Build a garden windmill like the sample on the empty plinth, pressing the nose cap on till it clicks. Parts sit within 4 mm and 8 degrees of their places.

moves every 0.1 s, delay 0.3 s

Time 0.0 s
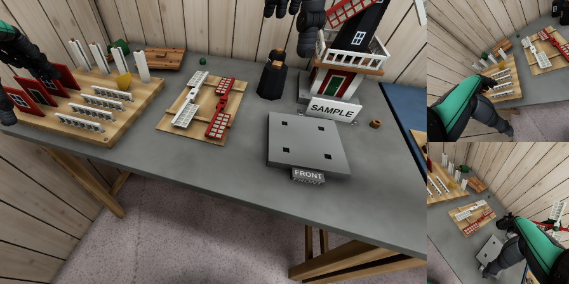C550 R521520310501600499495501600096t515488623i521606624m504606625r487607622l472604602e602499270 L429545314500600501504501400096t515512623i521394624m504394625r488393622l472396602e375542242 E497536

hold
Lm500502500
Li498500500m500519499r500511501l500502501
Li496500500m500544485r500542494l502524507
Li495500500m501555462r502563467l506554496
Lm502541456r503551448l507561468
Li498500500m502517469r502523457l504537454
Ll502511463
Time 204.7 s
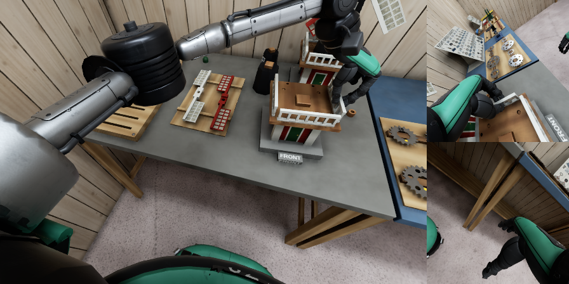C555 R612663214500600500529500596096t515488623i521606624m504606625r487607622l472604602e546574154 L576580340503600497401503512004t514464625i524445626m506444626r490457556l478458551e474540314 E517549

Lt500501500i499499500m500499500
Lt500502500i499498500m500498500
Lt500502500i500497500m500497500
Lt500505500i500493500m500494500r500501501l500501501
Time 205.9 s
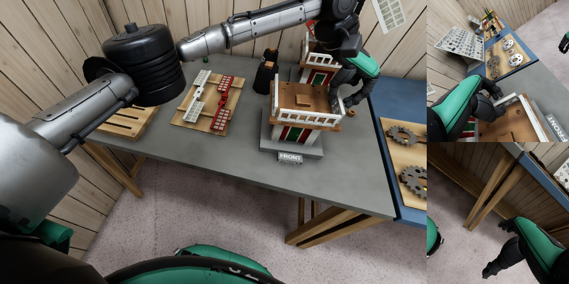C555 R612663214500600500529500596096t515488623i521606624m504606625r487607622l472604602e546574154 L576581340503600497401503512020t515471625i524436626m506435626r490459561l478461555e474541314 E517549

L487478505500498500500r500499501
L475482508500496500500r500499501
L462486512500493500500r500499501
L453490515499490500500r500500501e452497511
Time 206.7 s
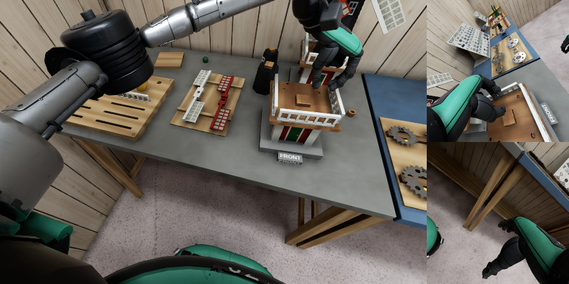C555 R612663214500600500529500596096t515488623i521606624m504606625r487607622l472604602e545574154 L563572344503600498400503505020t515471625i524436626m506435626r490460565l478461559e458538319 E517549

L448500517500487501500e455500493
L448502517500487501500e456500490
L448503516500487500500e458499488
L448504516499486501500
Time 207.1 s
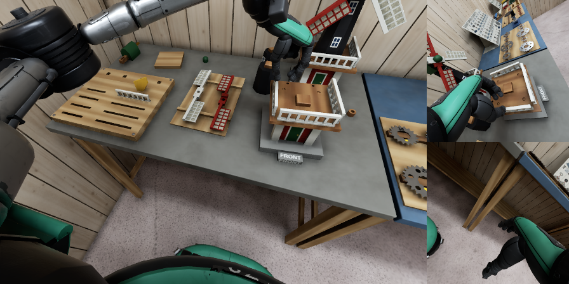C555 R612663214500600500529500596096t515488623i521606624m504606625r487607622l472604602e546574154 L538570352503600498401503483020t515471625i524436626m506435626r490460566l478461559e436537319 E517549

L448504516499486501500
L448504517500487501500
L448505516500487501500
L448505516500487501500
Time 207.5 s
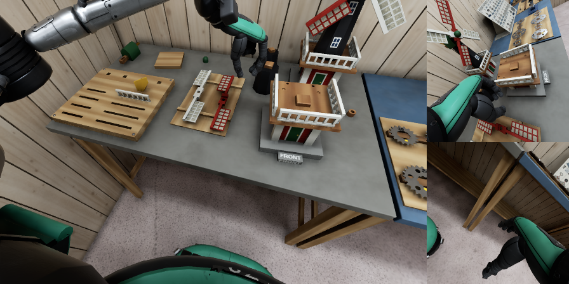C555 R612663214500600500529500596096t515488623i521606624m504606625r487607622l472604602e546574154 L516571359503600499407503464020t515471625i524436626m506435626r490460566l478461559e418537314 E517549

L449506516500487501500e471497479
L449507517500487501500e474496479
L449508517500487501500e476496479
L448509516500487501500e479498480
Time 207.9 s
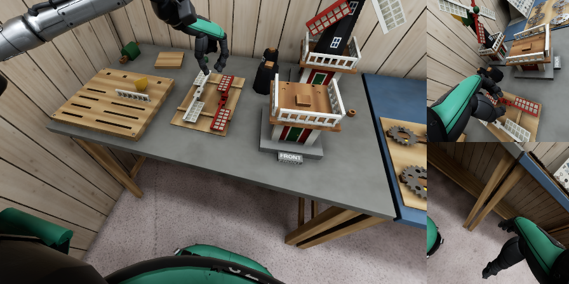C555 R612663214500600500529500596096t515488623i521606624m504606625r487607622l472604602e546574154 L494573366503600499415502447020t515471625i524436626m506435626r490460566l478461559e404538306 E517549

L448510516500486501500
L449510516500486500500
L450511516501487500500
L450512516501487501500
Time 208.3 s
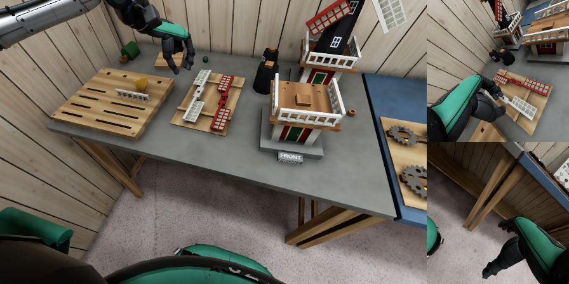C555 R612663214500600500529500596096t515488623i521606624m504606625r487607622l472604602e546574154 L475576372502600500426502433020t515471625i524436626m506435626r490460566l478461559e394536297 E517549

L450514516500487501500
L450516515500487501500
L451519515500486501500
L452521515500486501500
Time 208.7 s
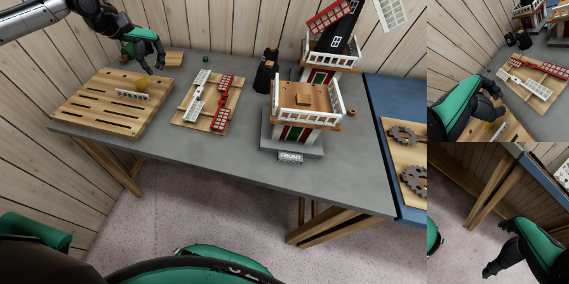C555 R612662214500600500529500596096t515488623i521606624m504606625r487607622l472604602e546574154 L450581379502600501442502418020t515471625i524436626m506435626r490460566l478461559e388536290 E517549

L456525514501487500500
L461529512501489500500
L472531509501492501500
L483531506500495501500
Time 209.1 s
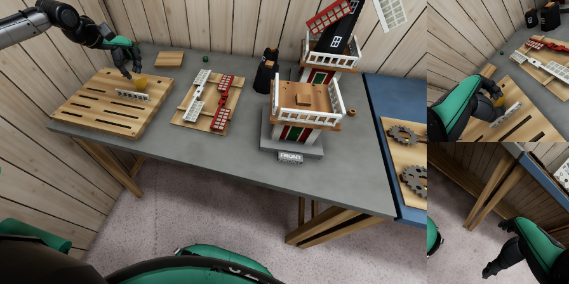C555 R612663214500600500529500596096t515488623i521606624m504606625r487607622l472604602e546574154 L429589386501600501460501409020t515471625i524436626m506435626r490460566l478461559e385537286 E517549

L492528503
L497523501e503502503
L500512500
L501503500
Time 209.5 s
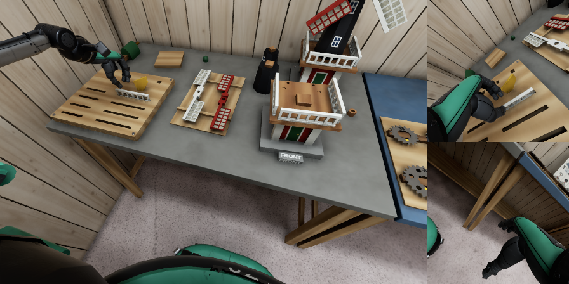C555 R612662214500600500529500596096t515488623i521606624m504606625r487607622l472604602e546574154 L417602390500600501471501404020t515471625i524436626m506435626r490460566l478461559e386539287 E517549

hold
L500500500
hold
L500504500
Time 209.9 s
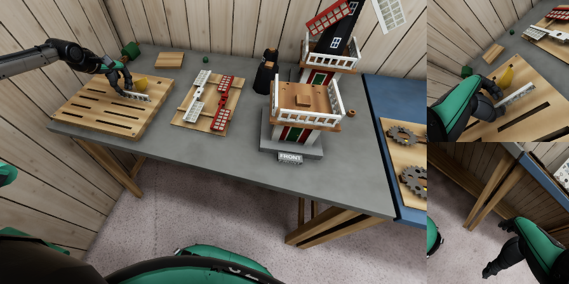C555 R612663214500600500529500596096t515488623i521606624m504606625r487607622l472604602e546574154 L416608390500600501472501404020t515471625i524436626m506435626r490460566l478461559e387540288 E517549

L500507500t500496500i500504500m500503500
L501506500t500494500i500506500m500506500
L500502500501500500500t500494500i500507500
Lt500494500i500507500m500506500
Lt500494500i500507500m500506500
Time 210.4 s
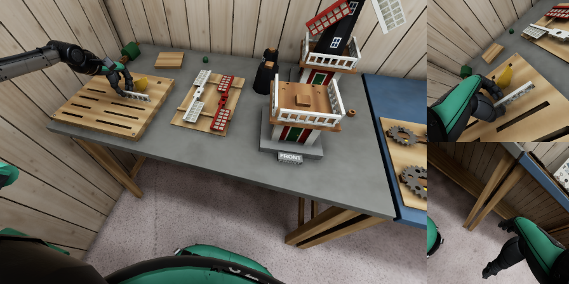C555 R612663214500600500529500596096t515488623i521606624m504606625r487607622l472604602e546574154 L416610390500600501472501404019t515470625i524436626m506436626r490460566l478461559e387541288 E517549

Lt500496500i500504500m500506500
Lt500496499i499504499m500502499
Lt500491497i499505498m500502498r500500499l501499499
L500499500t501488495i499507497m499503497r500500497l501500497
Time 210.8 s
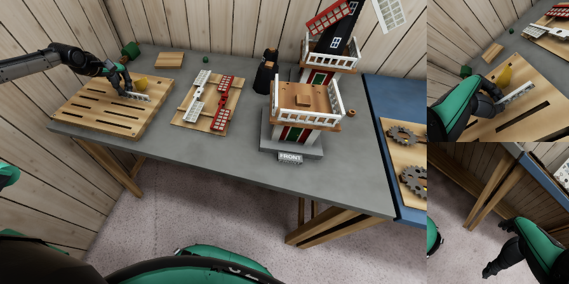C555 R612663214500600500529500596096t515488623i521606624m504606625r487607622l472604602e546574154 L416610390500600502472502404006t515464625i524444627m507443626r490460566l478461559e387541288 E517549

L500492500t501488496m499504498l501500497
L502484500t501489496r500500497l501500497
L508478499t501490497r500500497l501500497
L517474497
